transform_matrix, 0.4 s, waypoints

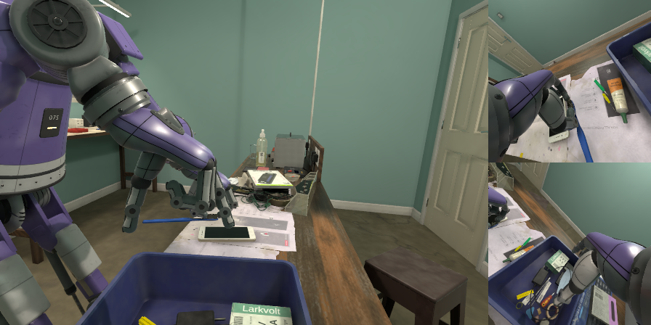R 480 -265 192, 0 0 -100, 94 34 0, 72, tips 15 -12 123, 15 106 124, 6 43 74, -10 40 66. L 453 -24 89, 0 0 -100, -93 -38 0, 10, tips 17 -29 107, 18 -64 108, 6 -44 64, -10 -42 56. Base. Camera 598 -549 329, -15 97 -20, 99 16 5
right matrix: -0.344 0.939 0.003 0.480 0.939 0.344 0.002 -0.265 0.001 0.003 -1.000 0.192; gripper: 0.072; thumb: 0.015 -0.012 0.123; index: 0.015 0.106 0.124; middle: 0.006 0.043 0.074; ring: -0.010 0.040 0.066
left matrix: 0.377 -0.926 0.004 0.453 -0.926 -0.377 0.000 -0.024 0.001 -0.004 -1.000 0.089; gripper: 0.010; thumb: 0.017 -0.029 0.107; index: 0.018 -0.064 0.108; middle: 0.006 -0.044 0.064; ring: -0.010 -0.042 0.056
base: 0.000 0.000 0.000

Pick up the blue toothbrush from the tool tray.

right matrix: -0.352 0.936 0.010 0.480 0.934 0.350 0.071 -0.257 0.063 0.034 -0.997 0.194; gripper: 0.064; thumb: 0.015 -0.003 0.125; index: 0.015 0.098 0.126; middle: 0.006 0.044 0.075
left matrix: 0.394 -0.919 -0.023 0.455 -0.918 -0.393 -0.059 -0.024 0.046 0.044 -0.998 0.096; gripper: 0.000; thumb: 0.017 -0.032 0.105; index: 0.019 -0.058 0.106
